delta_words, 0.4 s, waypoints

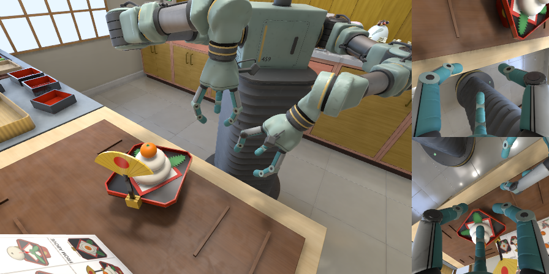R 41 289 444, 0 100 0, -14 0 -99, 52, tips 0 -34 146, 29 17 147, -30 17 147. L 145 385 394, -47 88 11, -85 -48 20, 74, tips 0 45 146, 39 -23 147, -39 -23 147. Base. Camera 515, 3 63 78, 100 -5 0

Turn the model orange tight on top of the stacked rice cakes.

R right 4 up 2 away 2 tipaway 0 open 1t500500500i500500500m500500500 L right 4 up 2 away 2 open 1t500500500i500500500m500500500 B509474500
